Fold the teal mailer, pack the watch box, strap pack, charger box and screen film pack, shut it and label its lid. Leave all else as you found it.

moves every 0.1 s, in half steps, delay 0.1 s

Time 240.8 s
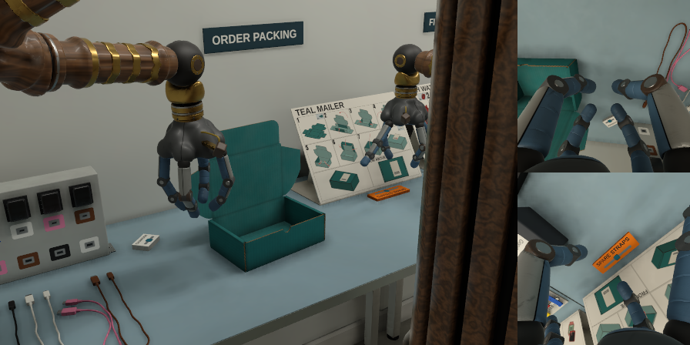C520 R599619596500600500447500585075t500452679i643500660m500547679r356500660e665548514 L468600481502600506486506401043t500531679i531500679m500469679r469500679e416510388

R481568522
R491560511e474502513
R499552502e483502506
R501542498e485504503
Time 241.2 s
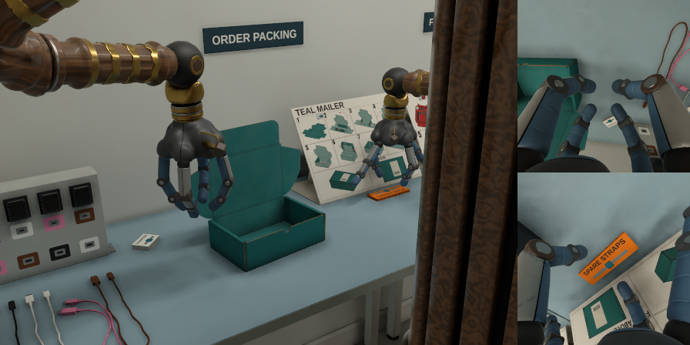C520 R595635601500600499447501585075t500452679i643500660m500547679r356500660e657549518 L468600481502600506486506401043t500531679i531500679m500469679r469500679e416510388

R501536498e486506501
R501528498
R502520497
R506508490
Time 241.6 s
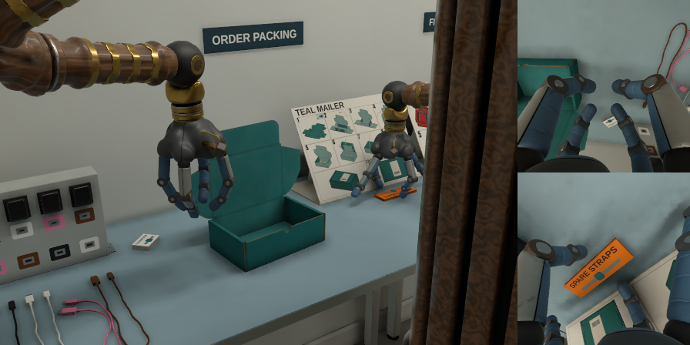C520 R595644601500600500447500585074t500452679i643500660m500546678r356500660e655550518 L468600481502600506486506401043t500531679i531500679m500469679r469500679e416510388

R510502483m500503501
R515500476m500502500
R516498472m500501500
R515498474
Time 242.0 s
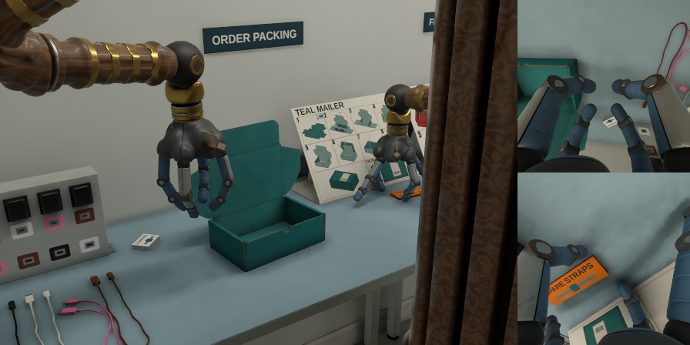C520 R597645598500600500447500585076t500452679i643500660m500548679r356500660e657552514 L468600481502600506486506401043t500531679i531500679m500469679r469500679e416510388

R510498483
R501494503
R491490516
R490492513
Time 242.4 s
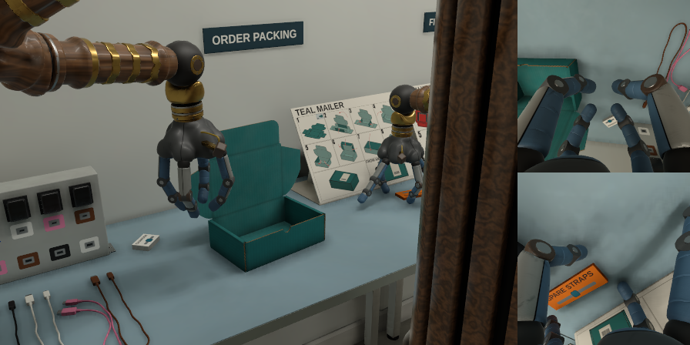C520 R598644595500600500447500585076t500452679i643500660m500548679r356500660e658552512 L468600481502600506486506401043t500531679i531500679m500469679r469500679e416510388

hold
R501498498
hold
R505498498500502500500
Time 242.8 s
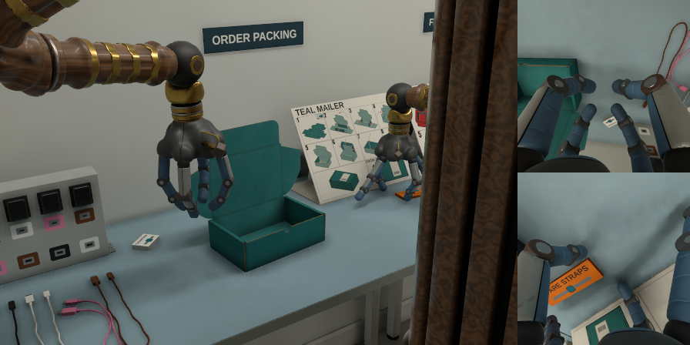C520 R597643597500600500447500585076t500452679i643500660m500548679r356500660e657552513 L468600481502600506486506401043t500531679i531500679m500469679r469500679e416510388

R525500505500510500500
R546502512500518500500e512496500
R556502515500522500500e514494499
R552502513500520500500
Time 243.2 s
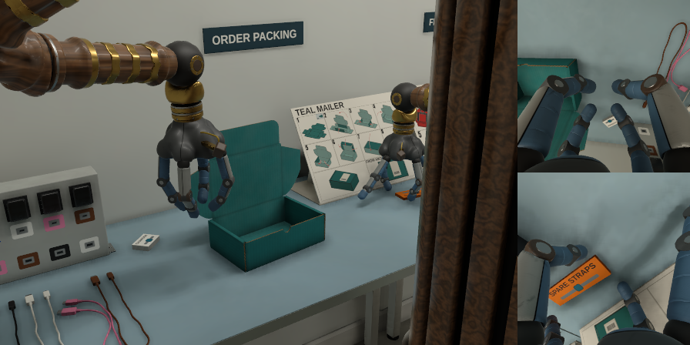C520 R602644598500600500454500589076t500452679i643500660m500548679r356500660e659552512 L468600481502600506486506401043t500531679i531500679m500469679r469500679e416510388

R533500507500512500500
hold
R501498498
hold
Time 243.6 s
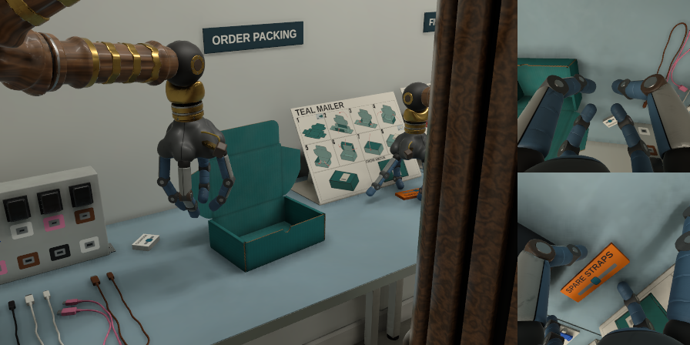C520 R609644600500600500462500593076t500452679i643500660m500548679r356500660e660552512 L468600481502600506486506401043t500531679i531500679m500469679r469500679e416510388

Rt500503499i503500497m500497499
R499504497t500508492m500492492
R499508497t500512487m500488487
R499508497t500512486m500488486
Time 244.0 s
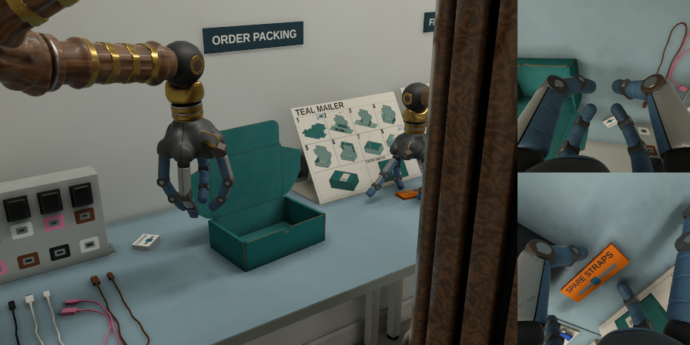C520 R609645600500600500462500593069t500456677i642500661m500545677r356500660e660552512 L468600481502600506486506401043t500531679i531500679m500469679r469500679e416510388

R501506498t500511491m500489491
R501506498t500508496m500496496
R501504498m500497499
R501504498t500501502m500498499
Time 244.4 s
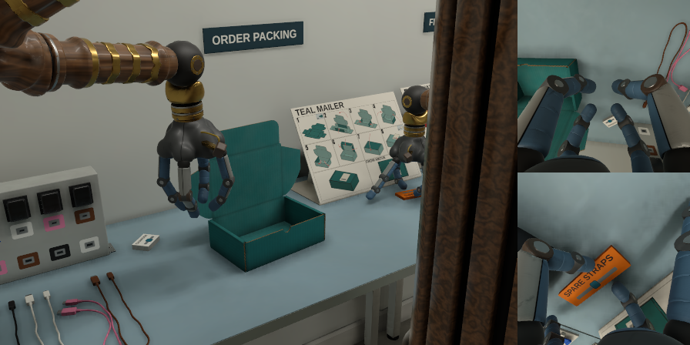C520 R609647600500600500462500593041t500470663i642500661m500531663r356500660e659552512 L468600481502600506486506401043t500531679i531500679m500469679r469500679e416510388

R501506498t500493505i502500498m500494498r500500499
R501508498t500494502i504500496m500497500r498500498
R501508498t500502498i505500496r496500497
Ri505500496r495500496
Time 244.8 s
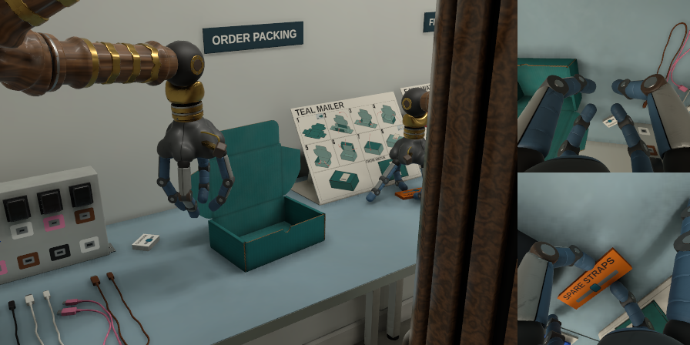C520 R609648600500600500462500593041t500467666i641500662m500527662r358500661e659552512 L468600481502600506486506401043t500531679i531500679m500469679r469500679e416510388

R502504497
Rt500505497i499500500m500496499r501500501
Ri497500503m500495498r505500504
Rt500505497i496500503r506500505
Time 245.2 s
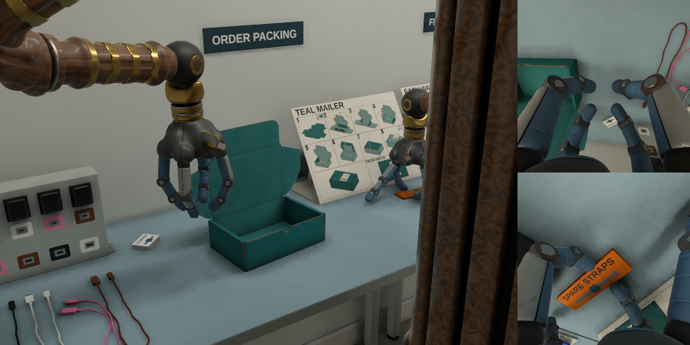C520 R609649600500600500462500593038t500470664i642500661m500528662r355500658e659552512 L468600481502600506486506401043t500531679i531500679m500469679r469500679e416510388

Ri497500502r506500505
R502498497i497500502r508500506
R502496497i493500505m500494498r508500506
R502490497t500506497i492500506m500493497r508500506
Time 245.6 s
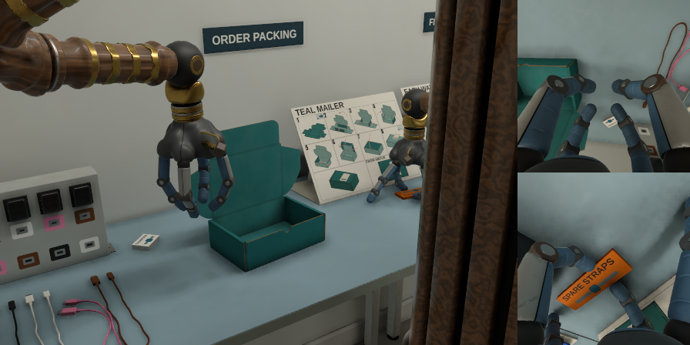C520 R609648600500600500462500593038t500470664i638500664m500528662r362500664e659552512 L468600481502600506486506401043t500531679i531500679m500469679r469500679e416510388

R501482498t500505497i492500505r507500505
R501472498i492500505m500492495r506500504
R501468498t500505497i493500504m500490494
R501478498i492500505r504500502
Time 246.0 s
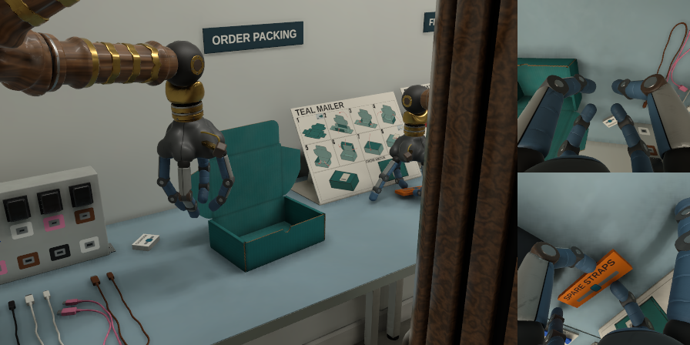C520 R609645600500600500462500593037t500471663i629500670m500528663r371500670e660552511 L468600481502600506486506401043t500531679i531500679m500469679r469500679e416510388

Rt500504498i492500504m500491494r505500503
Ri493500504m500491495r505500503
Ri495500502r505500503
R497496496i495500502
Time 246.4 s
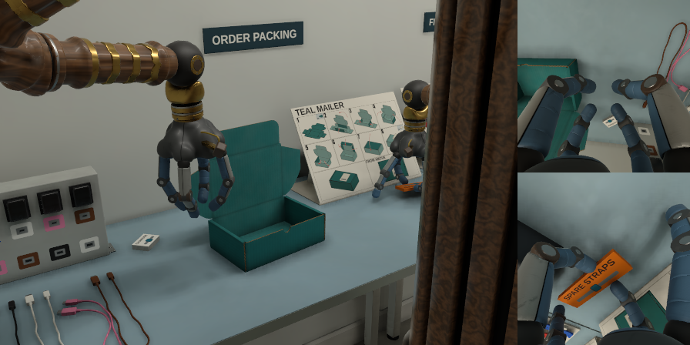C520 R609643600500600500462500593037t500471663i620500675m500528663r376500674e660552511 L468600481502600506486506401043t500531679i531500679m500469679r469500679e416510388

R490482494e502496508
R482468492t500503499e504494509
R484454484m499492495e507498499
R486442472e511502488
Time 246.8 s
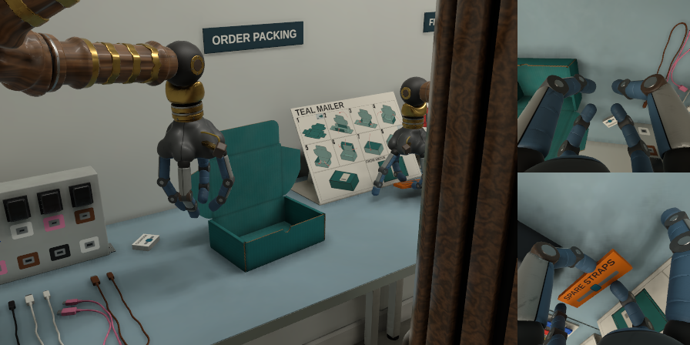C520 R607638599500600500462500593037t500471664i616500677m500528663r379500675e662552511 L468600481502600506486506401043t500531679i531500679m500469679r469500679e416510388

R488430452i501500500e517506473
R489426434i502500499m500494495r499500499e520510461
R494440421i504500498m500494496r498500499e518514451
R497458414498496499500t500503498i505500498r498500498e522512448
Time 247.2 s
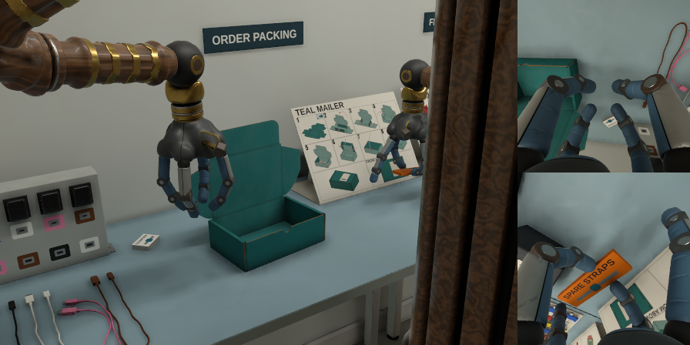C520 R604625590500600501462499593037t500471664i617500677m500528663r379500675e665553504 L468600481502600506486506401043t500531679i531500679m500469679r469500679e416510388

R505472404498490499500i504500498m500492495e555488459
R516480397498484499500i501500500r501500500e593454476
R530486393497484501500t500504498i497500501m500491494r504500502e612428489
R538492391496488500500i496500502r505500503e612414496
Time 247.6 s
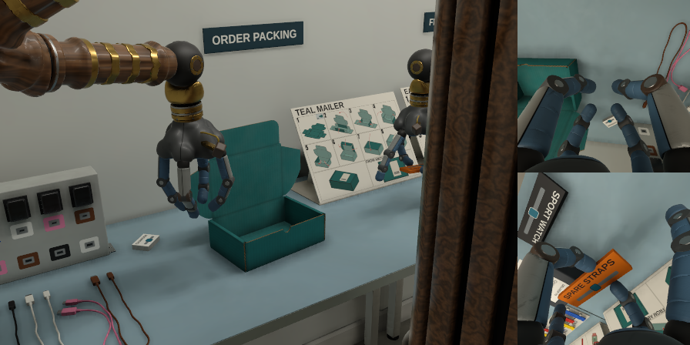C520 R605618570500600502456498590038t500471664i621500675m500528662r378500674e678551494 L468600481502600506486506401043t500531679i531500679m500469679r469500679e416510388

R543500394496492500500i496500502m500490494r505500502e606406499
R546508397e597400503
R551518405i498500501r502500501e584398510
R552526419m499491494e565402518
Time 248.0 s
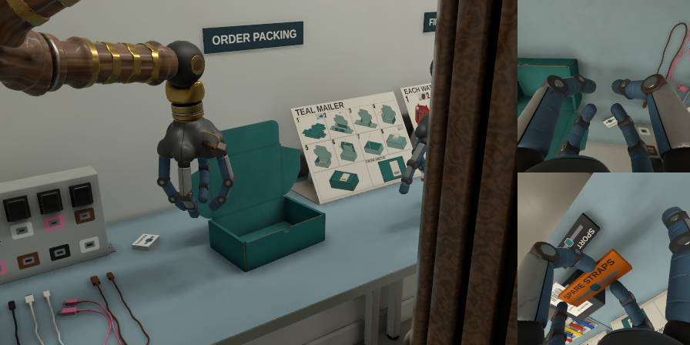C520 R614618548501600502450499587037t500470664i617500677m500527662r383500677e701531493 L468600481502600506486506401043t500531679i531500679m500469679r469500679e416510388

R542532450e539424529
R530540480e515450538
R520552504e499462555
R515554518e490478551
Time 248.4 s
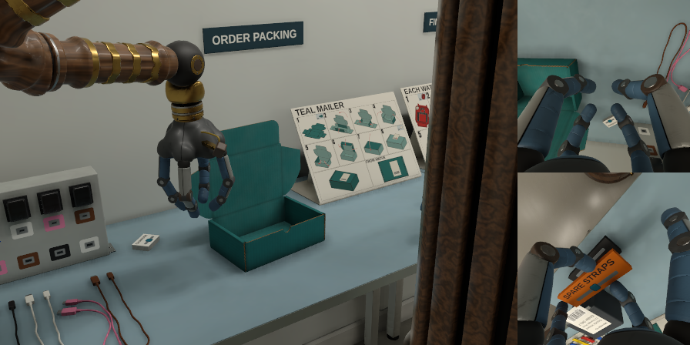C520 R622625536501600501451499587037t500470664i616500677m500527662r384500677e710515497 L468600481502600506486506401043t500531679i531500679m500469679r469500679e416510388

R510534515e492494527
hold
hold
hold
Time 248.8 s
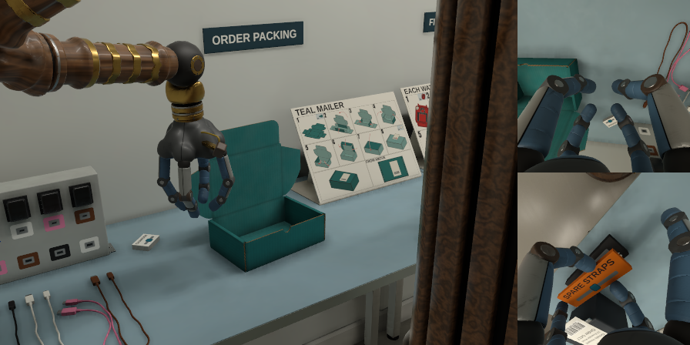C520 R624633539500600500450500587037t500470664i616500677m500527662r384500677e709513504 L468600481502600506486506401043t500531679i531500679m500469679r469500679e416510388

R502520505500498500500
R502542513500496500500
R501546510
R500536504
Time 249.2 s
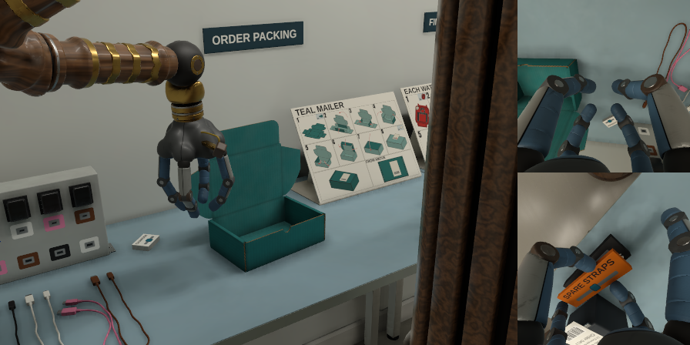C520 R625638541500600500449500586037t500470664i616500677m500527662r384500677e706516505 L468600481502600506486506401043t500531679i531500679m500469679r469500679e416510388

R501526498
R500516496
R502506497
R501502498m500491494
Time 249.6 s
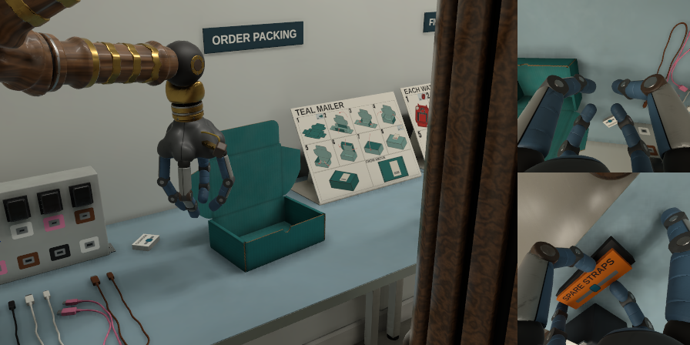C520 R625643541500600500449500586038t500470664i616500677m500527661r384500677e705518505 L468600481502600506486506401043t500531679i531500679m500469679r469500679e416510388

Rt500506497m500490494
Rt500507497r501500500
Rt500505497m500493496
Rt500502499m500497499r499500500
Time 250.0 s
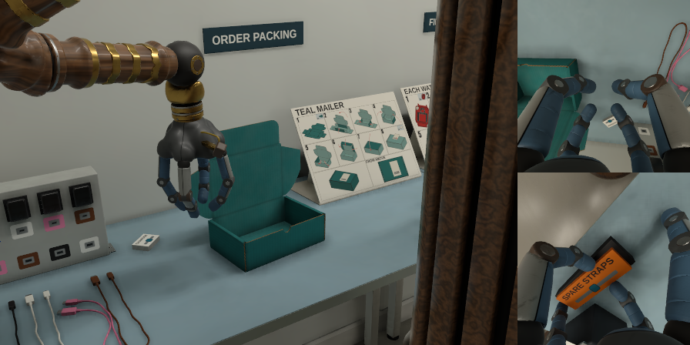C520 R625644541500600500449500586038t500469665i616500677m500526660r384500677e705518505 L468600481502600506486506401043t500531679i531500679m500469679r469500679e416510388

Rt500499500m500501500r499500500
Rm500502500
Rt500498499m500503500
Rt500498499m500503500
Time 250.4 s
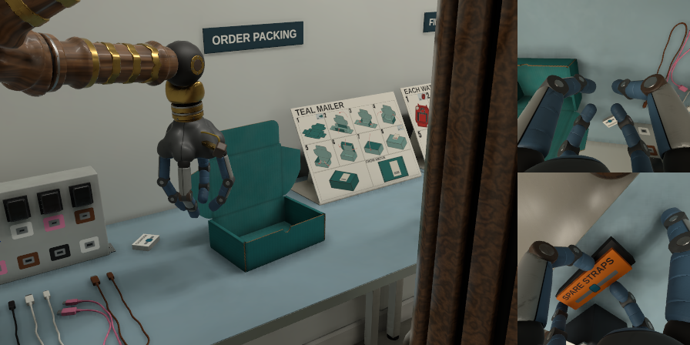C520 R625644541500600500449500586040t500468665i616500677m500528660r384500677e705518505 L468600481502600506486506401043t500531679i531500679m500469679r469500679e416510388

Rt500495501i505500497m500505503r495500497
Rt500497501i517500491r484500491
Rt500499500i520500489m500504503r479500487
Rt500501499i519500488
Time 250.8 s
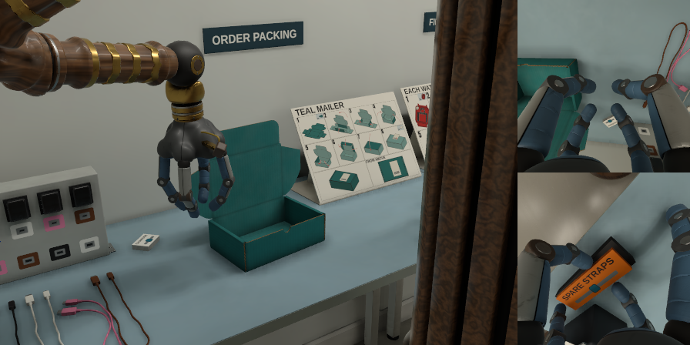C520 R625644541500600500449500586048t500464665i626500672m500532663r374500672e705518505 L468600481502600506486506401043t500531679i531500679m500469679r469500679e416510388

Ri512500491m500502501r485500489
Ri509500492r490500492
R499496497i509500492r493500494
R499494497
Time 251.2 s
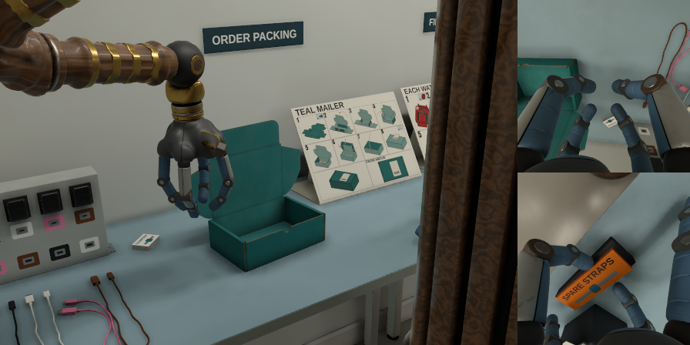C520 R625644541500600500449500586049t500465664i640500663m500534664r357500660e705518505 L468600481502600506486506401043t500531679i531500679m500469679r469500679e416510388

R501492498i505500496r498500498
R501486498i505500496
R499476497i503500497
R497464496i501500499
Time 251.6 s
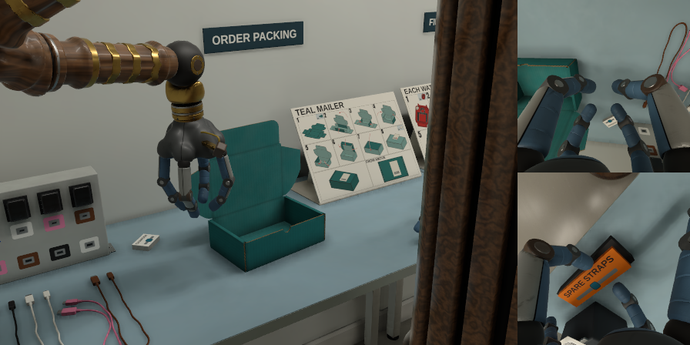C520 R625641541500600500449500586049t500465664i645500658m500534664r354500658e706517505 L468600481502600506486506401043t500531679i531500679m500469679r469500679e416510388

R494452494i501500499
R489442491i503500497
R486436488i503500497
R488440489
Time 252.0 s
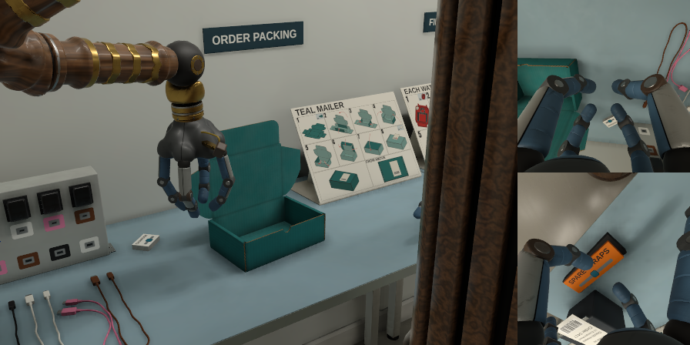C520 R623630540500600500449500586049t500465664i644500659m500534664r354500657e708513505 L468600481502600506486506401043t500531679i531500679m500469679r469500679e416510388

R493448492
R496470495
hold
hold
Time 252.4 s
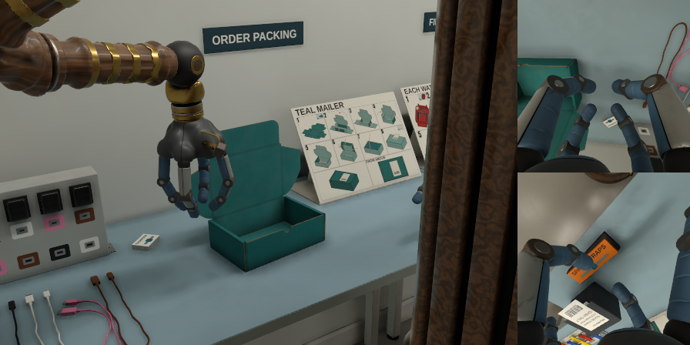C520 R621622539500600500449500586049t500465664i644500660m500534664r354500657e710509506 L468600481502600506486506401043t500531679i531500679m500469679r469500679e416510388

hold
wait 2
Rt500497503i502500499m500504503r501500502
Rt500480512i493500505m500520512r510500508
Rt500455518i480500514m500546518r523500516
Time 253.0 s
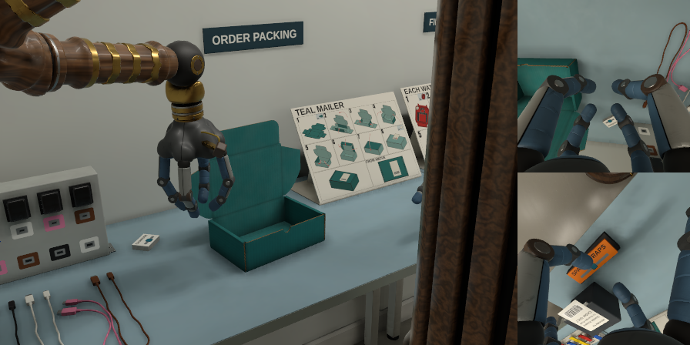C520 R621622539500600500449500586053t500464666i644500659m500536666r355500658e710509506 L468600481502600506486506401043t500531679i531500679m500469679r469500679e416510388

Rt500440512i470500517m500564512r531500518
Rt500449503i473500514r527500514
Rt500469497m500534496
Rt500485497m500515497
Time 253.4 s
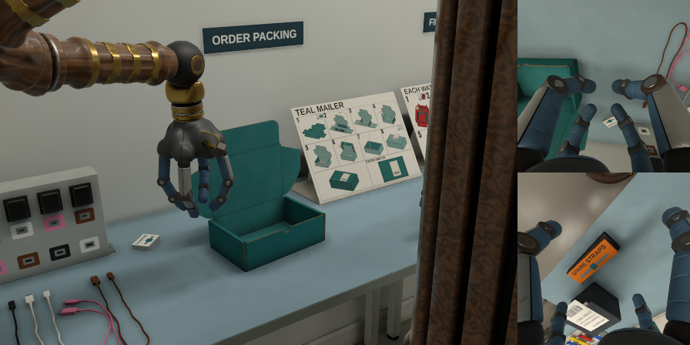C520 R621622539500600500449500586180t500400681i614500677m500599681r386500677e710509506 L468600481502600506486506401043t500531679i531500679m500469679r469500679e416510388

Rt500492498
Rt500496499
Rt500501500i499500500r501500500
R501498498500490500500t500514500i493500500m500494500r507500500
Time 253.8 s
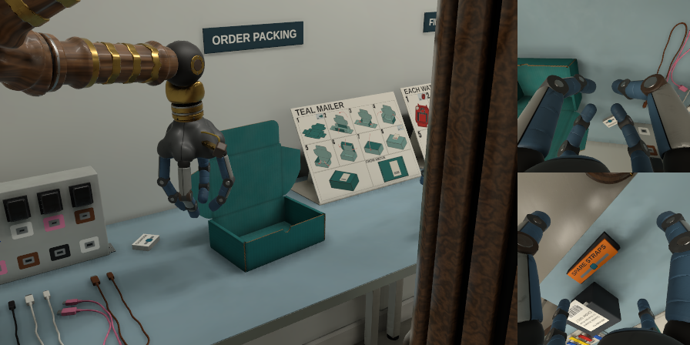C520 R621622539500600500449500586195t500389679i610500679m500610679r390500679e710509506 L468600481502600506486506401043t500531679i531500679m500469679r469500679e416510388

R503498499500474500500i488500500m500488500r512500500
R503498499500464500500t500511500i488500500m500489500r512500500
R503500499500460500500t500506500i488500500m500489500r512500500
R503500499500462500500t500505500i488500500m500489500r512500500
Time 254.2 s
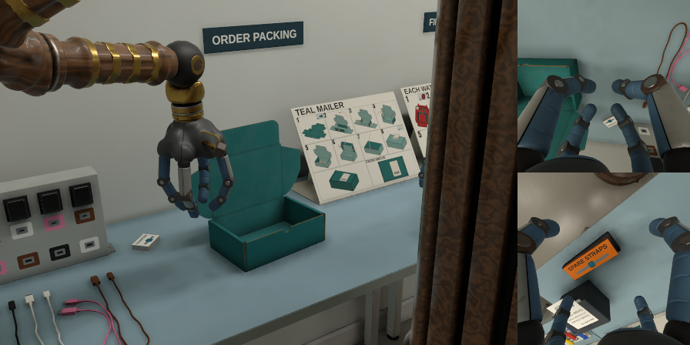C520 R622622539500600500433500574175t500404679i598500679m500598679r403500679e710505510 L468600481502600506486506401043t500531679i531500679m500469679r469500679e416510388

R503498499499464502500t500504500i488500500m500489500r512500500
R503498499500464500500t500505500i488500500m500489500r512500500
R503500499500466500500t500507500i488500500m500489500r512500500
R503500499500470500500t500508500i488500500m500489500r512500500e488472534
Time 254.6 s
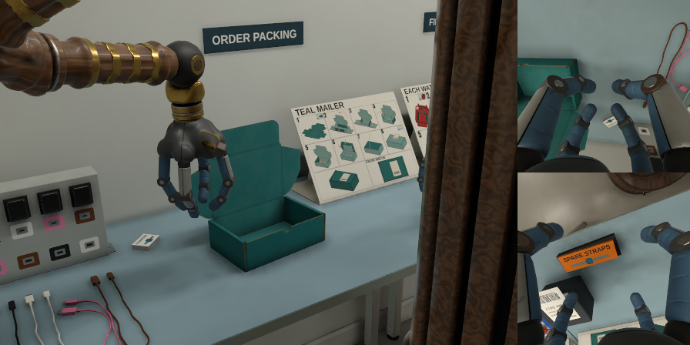C520 R622622539500600500413500549152t500411679i581500679m500583679r419500679e708497518 L468600481502600506486506401043t500531679i531500679m500469679r469500679e416510388

R503500499500472500500t500508500i488500500m500489500r512500500
R503500499500474500500t500509500i488500500m500489500r512500500
R503502499500476500500t500509500i488500500m500489500r512500500
R503500499500480500500t500509500i488500500m500488500r511500500
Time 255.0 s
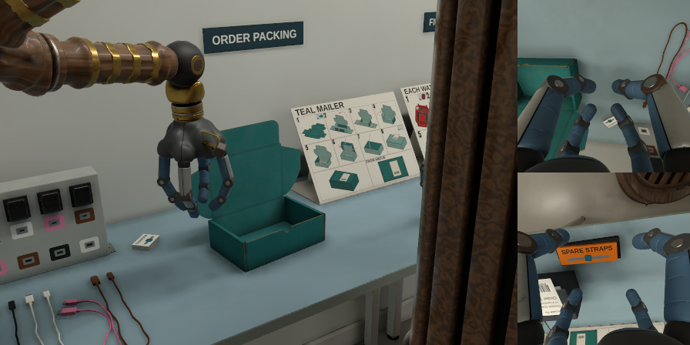C520 R623623540500600500406500533131t500421679i569500679m500572679r431500679e707493523 L468600481502600506486506401043t500531679i531500679m500469679r469500679e416510388

R503500499500484500500t500509500i495500500m500489500r505500500
R503500499500488500500t500511500i495500500m500495500r504500500
R501502498500492500500t500512500i498500500m500496500
R501502498t500503500i493500499m500493499r507500499
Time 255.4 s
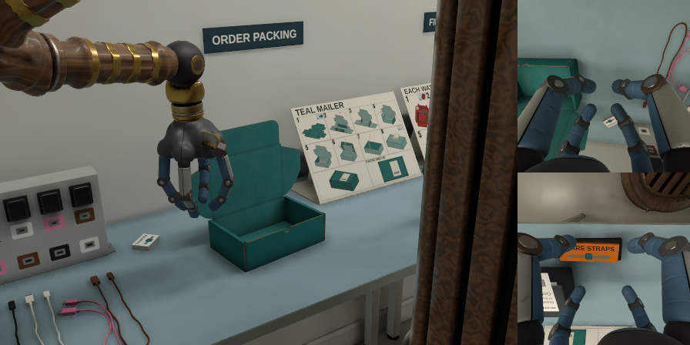C520 R623623540500600500402500522109t500433679i561500679m500561679r439500679e705490526 L468600481502600506486506401043t500531679i531500679m500469679r469500679e416510388

R503500499t500513497i477500494m500476494r523500494
R503500499t500504500i501500500m500499500r500499500
R503502499t500511498i492500498m500491498r508500498
R503504499t500497502i512500503m500512503r488500503
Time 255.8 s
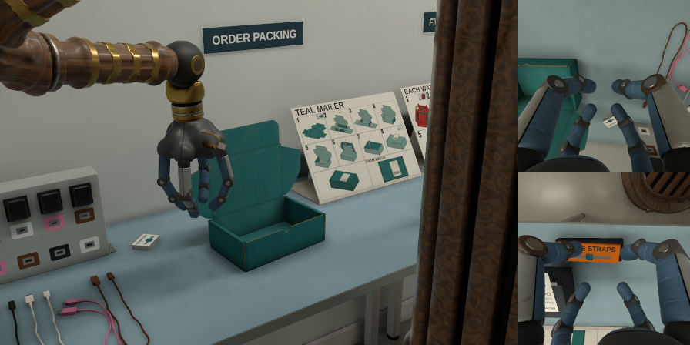C520 R624624540500600500402500521087t500443678i550500677m500550677r450500677e705489526 L468600481502600506486506401043t500531679i531500679m500469679r469500679e416510388

R503504499t500497501
R501504498
R501504498m500504500
R503504499
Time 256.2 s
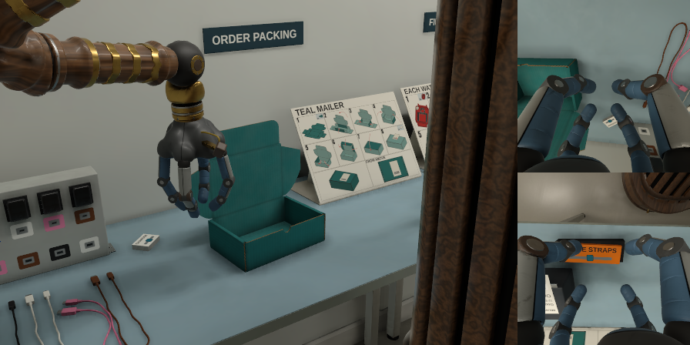C520 R624625540500600500402500521097t500441679i558500679m500558679r442500679e705490526 L468600481502600506486506401043t500531679i531500679m500469679r469500679e416510388

R503504499
R503504499
R502506501
R502506501
